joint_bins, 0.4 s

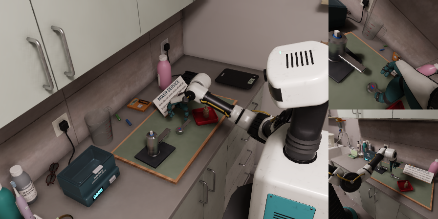R joints 22 44 86 42 -72 2, 524 -506 114, 1 0 -100, 100 -8 1, 54, tips 15 12 124, 24 81 125, 6 82 125, -10 40 66, -21 39 59. Torso joints 448. Base. Camera -8 564 1022, 40 -71 -59, -89 -45 -7

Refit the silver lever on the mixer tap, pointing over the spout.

123 121 112 126 145 117 145 128 128 128 127 128 128 128 128 128 128 128 128 128 128 128 128 128 128 128
